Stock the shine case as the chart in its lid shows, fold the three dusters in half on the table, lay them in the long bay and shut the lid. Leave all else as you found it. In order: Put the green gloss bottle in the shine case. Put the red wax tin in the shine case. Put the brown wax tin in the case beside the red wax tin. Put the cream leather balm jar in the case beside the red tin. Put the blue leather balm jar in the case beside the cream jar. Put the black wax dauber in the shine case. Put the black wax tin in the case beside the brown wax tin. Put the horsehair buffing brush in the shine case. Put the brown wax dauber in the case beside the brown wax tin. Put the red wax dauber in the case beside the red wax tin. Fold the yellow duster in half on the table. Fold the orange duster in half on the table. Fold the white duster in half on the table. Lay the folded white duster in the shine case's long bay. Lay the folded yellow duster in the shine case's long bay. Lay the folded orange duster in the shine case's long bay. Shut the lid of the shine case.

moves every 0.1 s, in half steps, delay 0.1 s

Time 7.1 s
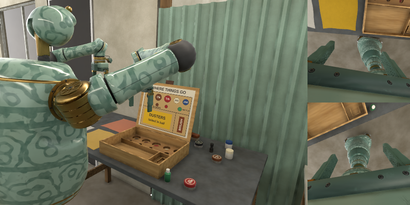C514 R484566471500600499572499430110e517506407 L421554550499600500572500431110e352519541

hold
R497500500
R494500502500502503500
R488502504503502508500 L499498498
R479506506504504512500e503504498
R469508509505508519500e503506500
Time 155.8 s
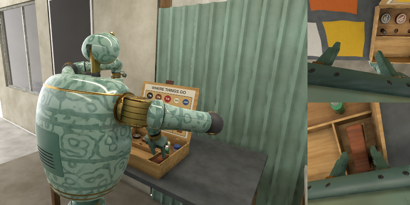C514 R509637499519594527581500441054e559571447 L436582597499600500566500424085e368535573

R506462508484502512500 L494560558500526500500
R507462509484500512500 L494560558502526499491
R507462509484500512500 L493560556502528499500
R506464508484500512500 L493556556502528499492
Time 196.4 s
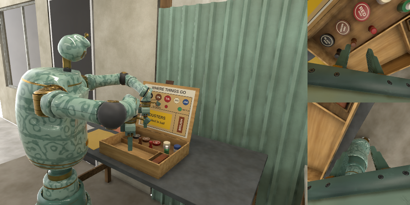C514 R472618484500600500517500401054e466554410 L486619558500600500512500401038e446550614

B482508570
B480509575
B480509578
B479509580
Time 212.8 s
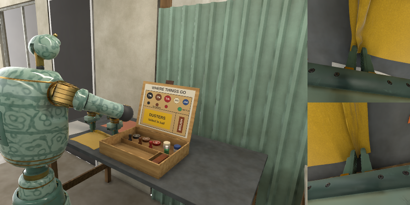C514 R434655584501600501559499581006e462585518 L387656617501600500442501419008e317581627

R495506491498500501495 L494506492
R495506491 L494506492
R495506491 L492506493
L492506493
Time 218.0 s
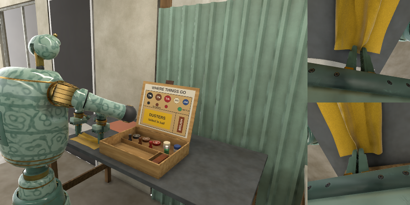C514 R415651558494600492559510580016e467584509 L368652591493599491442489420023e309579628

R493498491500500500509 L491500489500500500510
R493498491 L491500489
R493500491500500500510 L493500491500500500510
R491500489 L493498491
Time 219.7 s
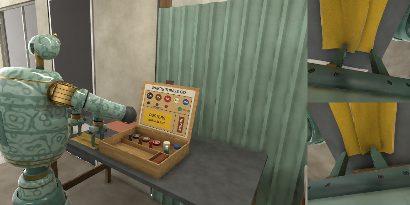C514 R412652553494599492559510580053e467585508 L365653586493599491442489420053e308580628

R500502500 L500502500
R500502500 L500502500
hold
hold
hold
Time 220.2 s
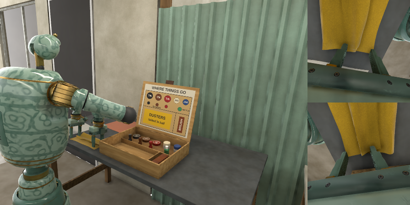C514 R412652553494600492559510580053e467585508 L365654587493599491442489420053e308581628

R496500495 L495500494
R493500491 L493500491
R490500487 L491500489
R492500486 L490500487
R492500486 L490500487
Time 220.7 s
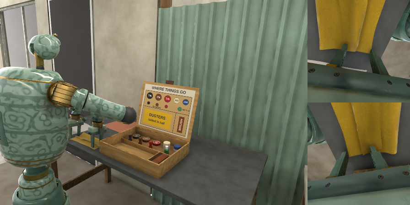C514 R411652552494600492559510580053e467585507 L364654585494599491442489420053e308581628

R491498489 L490498487
R491498489 L491498489
R491500489 L493500488
R490500487 L493500488
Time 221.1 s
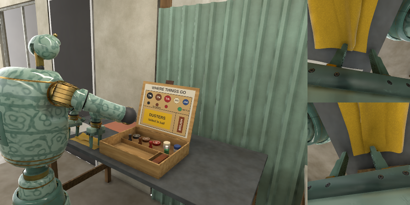C514 R409652549494600492559510580053e467586507 L362653583494599492442489420053e307581628

R491500489 L491500489
hold
R498498497 L498500497
hold
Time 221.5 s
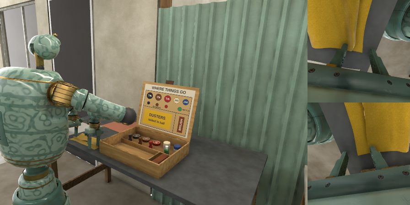C514 R408652547494600492559510580053e467586507 L360654581494599492442489420053e307582628

hold
R500500500
R500498500
R500490500
R502482503
R510484513
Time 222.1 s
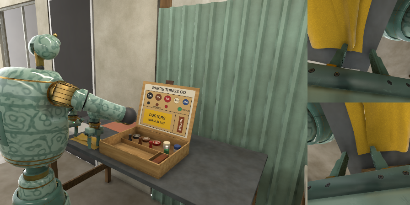C514 R408652547494599492559510580053e467585507 L360654580494599491442489420053e307582628

R517490522
R522496531
R523500533
R520508525
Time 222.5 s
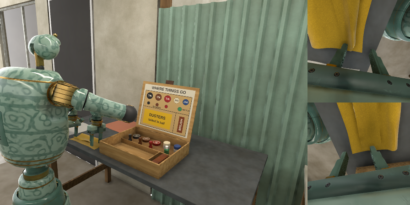C514 R411649551494599492559510580053e468583508 L360654580494599491442489420053e307582628

R512512516500500500500
R505512506
R501510502
R500508500
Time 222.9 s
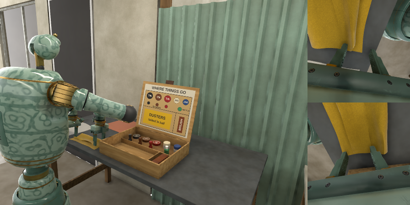C514 R414651555494599492559511580053e467584509 L360654580494599491442489420053e307582628

R499506498
hold
hold
R496498495
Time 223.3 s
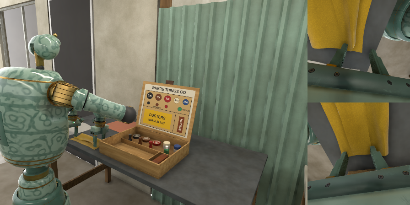C514 R414653555494599492559510580053e467585508 L360654580494599491442489420053e307582628

R493498491
R491500489
R491500489
R491498489
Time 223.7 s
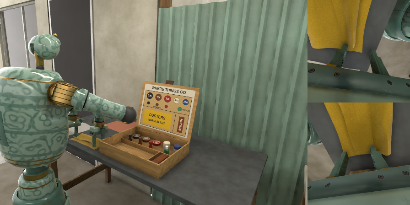C514 R412653554494599492559510580053e467585508 L360654580494599491442489420053e307582628

R491498489
R490500487e498508494
R490500487
R491500489
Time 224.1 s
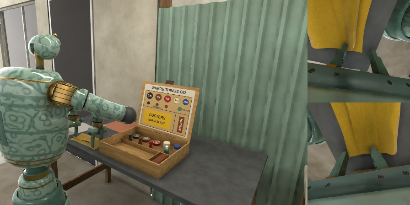C514 R411653552494599492559510580053e467586507 L360654581494599491442489420053e307582628

R491500489
R491500489
R493498488
R492498486
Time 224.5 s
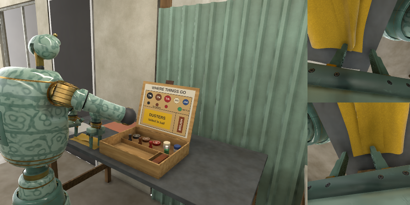C514 R409653549494599492559510580053e467586507 L360654580494599491442489420053e307582628

R491500489
R495500494
hold
hold
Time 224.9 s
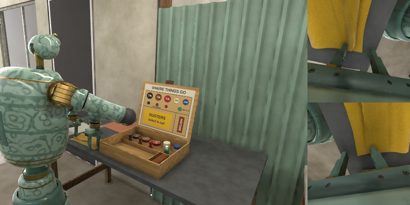C514 R408653547494599492559510580053e467587506 L360654580494599491442489420053e307582628

R502494503
R505490506
R510490513
R512492519
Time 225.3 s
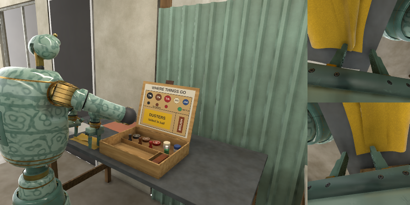C514 R408652548494599492559510580053e467586507 L360654580494599491442489420053e307582628

R513496520
R515502519
R511508514
R506510508
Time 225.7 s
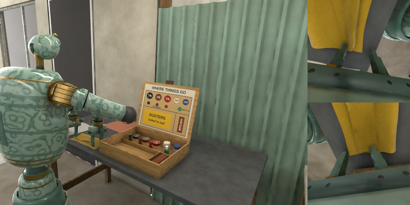C514 R412652552494599492559510580053e467585508 L360654580494599491442489420053e307582628

R502508503
hold
hold
hold
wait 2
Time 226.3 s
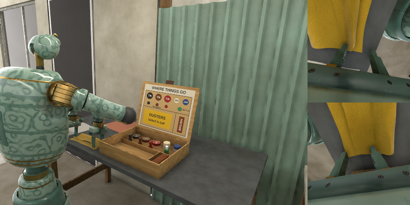C514 R412653553494599492559510580053e467586508 L360654580494599491442489420053e307582628

hold
hold
hold
R499502498
hold
hold
R500500500
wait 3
R498500497
R495500494
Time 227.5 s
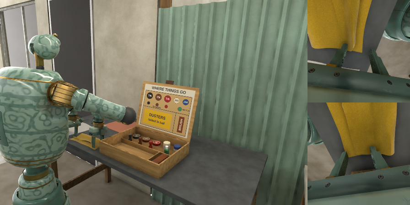C514 R412653553494599492559510580053e467586507 L360654580494599491442489420053e307582628

R493500491
R491500489
R491500489
R493500491
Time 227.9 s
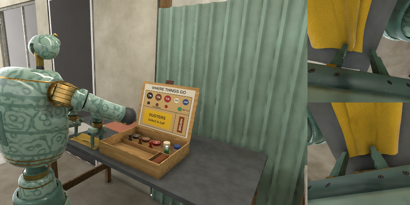C514 R410653551494599492559510580053e467586507 L360654580494599491442489420053e307582628

R493500491
R493500491
R493500488
R493498488
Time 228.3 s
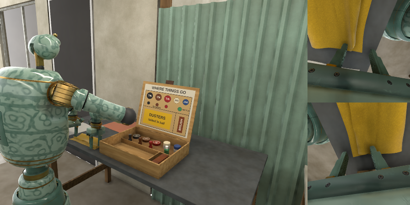C514 R409653549494599492559510580053e467586507 L360654580494599491442489420053e307582628

R493498491
R493500491
R494500492
hold
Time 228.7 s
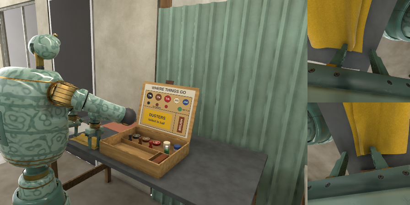C514 R408653547494599492559510580053e467587506 L360654580494599491442489420053e307582628

R499500498
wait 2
R499500498 L498498497
R498500497
R495500494 L496500495
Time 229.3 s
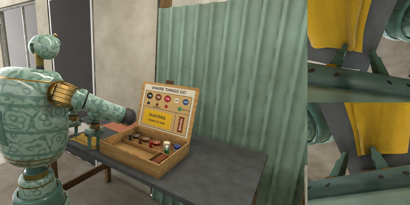C514 R407653547494599492559510580053e467587506 L360653580494599491442489420053e307582628

R494500492 L495500494
R494500492 L493500491
R493500491 L493500491
R493500488 L493500491
